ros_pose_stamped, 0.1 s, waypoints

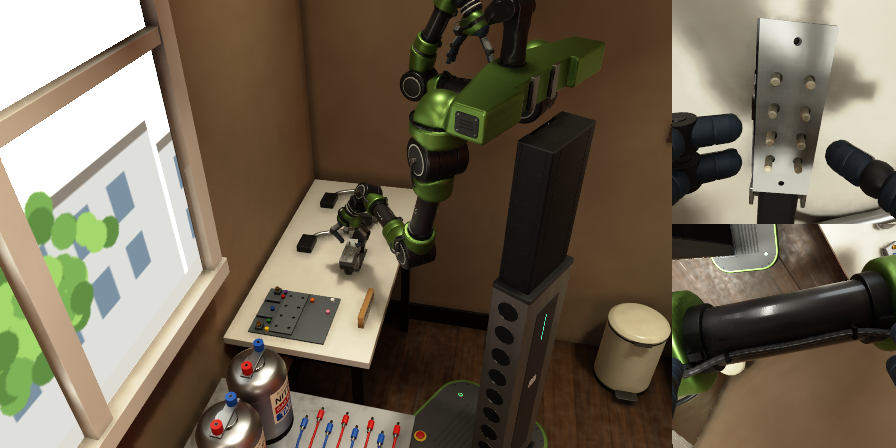R 275 -197 1626, 0 0 -100, 100 0 0, 126, tips 0 -75 146, 12 74 147, -12 74 147. L 549 73 965, 0 0 -100, 87 49 0, 47, tips 0 32 130, 12 -31 131, -12 -31 131. Base. Camera -663 1274 2261, 60 -56 -58, -71 -70 -5
right_pose: {position: {x: 0.2753, y: -0.1973, z: 1.6259}, orientation: {x: -0.707, y: -0.707, z: 0.001, w: 0.001}}
right_gripper: {position: 0.1261}
right_thumb: {thumb_x: 0.0000, thumb_y: -0.0748, thumb_z: 0.1456}
right_index: {index_x: 0.0115, index_y: 0.0736, index_z: 0.1467}
right_middle: {middle_x: -0.0115, middle_y: 0.0736, middle_z: 0.1467}
left_pose: {position: {x: 0.5495, y: 0.0733, z: 0.9647}, orientation: {x: -0.506, y: -0.862, z: -0.001, w: 0.002}}
left_gripper: {position: 0.0466}
left_thumb: {thumb_x: 0.0000, thumb_y: 0.0324, thumb_z: 0.1297}
left_index: {index_x: 0.0115, index_y: -0.0313, index_z: 0.1307}
left_middle: {middle_x: -0.0115, middle_y: -0.0313, middle_z: 0.1308}
base: {forward: 0.0000, left: 0.0000, turn_left: 0.000}

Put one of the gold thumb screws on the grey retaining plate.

right_pose: {position: {x: 0.2756, y: -0.1968, z: 1.6259}, orientation: {x: -0.707, y: -0.707, z: 0.001, w: 0.001}}
left_pose: {position: {x: 0.5503, y: 0.0731, z: 0.9674}, orientation: {x: -0.507, y: -0.862, z: -0.001, w: 0.003}}
left_gripper: {position: 0.0461}
left_thumb: {thumb_x: 0.0000, thumb_y: 0.0322, thumb_z: 0.1288}
left_index: {index_x: 0.0115, index_y: -0.0306, index_z: 0.1308}
left_middle: {middle_x: -0.0115, middle_y: -0.0306, middle_z: 0.1308}
base: {forward: 0.0002, left: -0.0001, turn_left: -0.001}
